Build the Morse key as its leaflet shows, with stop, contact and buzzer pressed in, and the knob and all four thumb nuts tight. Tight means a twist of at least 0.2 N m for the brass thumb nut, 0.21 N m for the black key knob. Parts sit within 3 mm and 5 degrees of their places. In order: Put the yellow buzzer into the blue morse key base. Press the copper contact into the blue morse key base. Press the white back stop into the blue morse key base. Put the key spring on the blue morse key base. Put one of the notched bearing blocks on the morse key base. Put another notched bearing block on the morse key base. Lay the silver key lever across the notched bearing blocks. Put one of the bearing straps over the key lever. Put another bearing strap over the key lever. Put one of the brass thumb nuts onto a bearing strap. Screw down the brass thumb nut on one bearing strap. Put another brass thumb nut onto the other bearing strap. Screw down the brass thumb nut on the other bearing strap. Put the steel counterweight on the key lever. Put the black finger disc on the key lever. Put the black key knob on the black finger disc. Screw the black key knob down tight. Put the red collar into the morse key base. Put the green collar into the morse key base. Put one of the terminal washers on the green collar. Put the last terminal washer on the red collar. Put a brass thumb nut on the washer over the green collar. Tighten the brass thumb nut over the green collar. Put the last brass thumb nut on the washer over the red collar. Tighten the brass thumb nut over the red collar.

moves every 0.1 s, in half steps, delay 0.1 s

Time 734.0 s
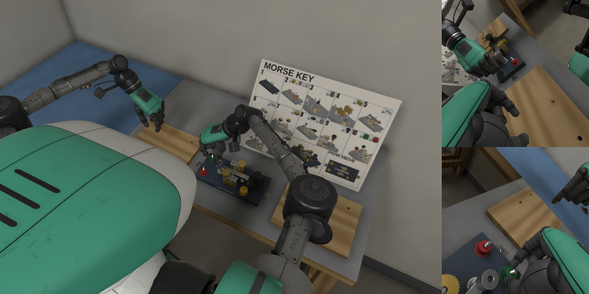C550 R494705410500600500403500524006t516531624i516560625m506545563r490542556l478542550e545643329 L445691430500600500414500550015t515475624i515432626m506457574r490460566l479461559e375635381

R499508498
hold
R500498500t501511497
hold
R500500500
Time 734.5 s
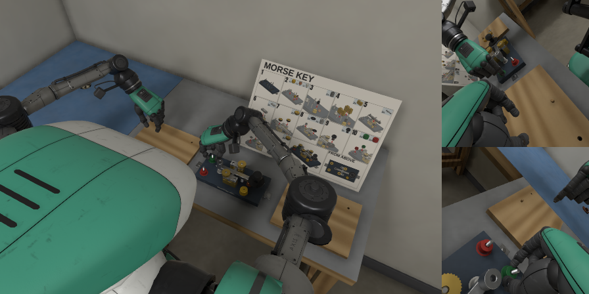C550 R494706410500600500403500524006t517531624i516560625m506545563r490543556l478542550e545644329 L445691430500600500414500550015t515475624i515432626m506457574r490460566l479461559e375635381

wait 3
Rt500506499i501495499
R500498500t501500500i500499500
Rt500499500i500501500
Rt500498500i500501500
R499496498t500498500i500502500
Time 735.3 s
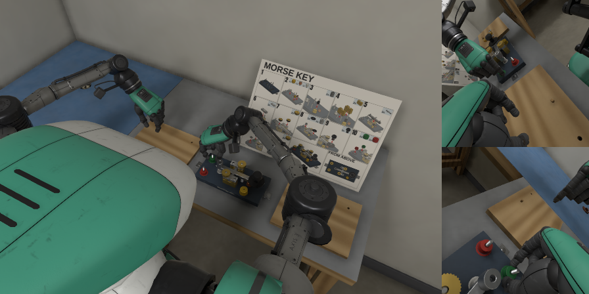C550 R494706410500600500403500524009t517529625i516561626m506545563r490543556l478542550e545644329 L445691430500600500414500550015t515475624i515432626m506457574r490460566l479461559e375635381

R499492498t500498500i499503500
R502484499t499495500i499507500m500499504r500499504l500499503
R502476499t499497500
R502468499m500498505r500497504l501498506
